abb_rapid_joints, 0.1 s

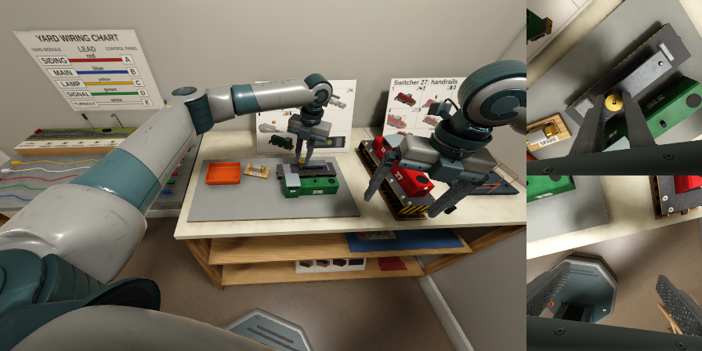R joints 99 44 -84 124 -78 96 -99, 486 -193 192, 0 0 -100, 0 -100 0, 128. L joints 86 19 -85 81 86 -93 53, 676 64 87, 0 0 -100, -16 -99 0, 25. Torso joints 640. Camera 131 26 565, 65 23 -73, 33 -94 0
T_ROB_R: MoveAbsJ [98.7,44.4,-84.0,123.9,-78.1,96.5,-99.5], vmax, fine, tool0;
T_ROB_R: g_MoveTo 128.0;
T_ROB_L: MoveAbsJ [86.2,18.7,-84.7,81.0,85.7,-93.4,52.6], vmax, fine, tool0;
T_ROB_L: g_MoveTo 24.8;
Set_torso [640.1];

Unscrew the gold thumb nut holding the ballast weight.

T_ROB_R: MoveAbsJ [99.2,44.3,-83.7,123.6,-77.5,96.8,-99.6], vmax, fine, tool0;
T_ROB_L: MoveAbsJ [86.6,18.5,-84.6,81.0,85.7,-93.7,90.8], vmax, fine, tool0;
T_ROB_L: g_MoveTo 0.0;
Set_torso [634.6];
